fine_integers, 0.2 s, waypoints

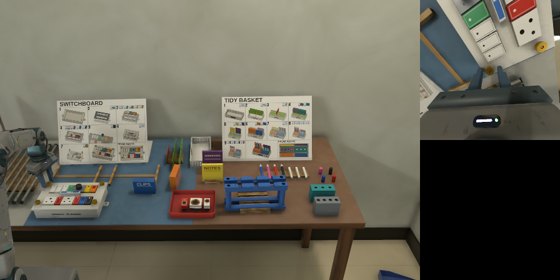R -47 545 71, 0 1 -100, -35 -94 -1, 33. Base. Camera 727 -669 1064, -6 84 -54, 100 6 -2
-4716,54544,7150,-30857,5524,-44,3250,0,0,0

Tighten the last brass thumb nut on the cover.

-4720,54569,8228,-30866,5489,-47,3250,1,1,5
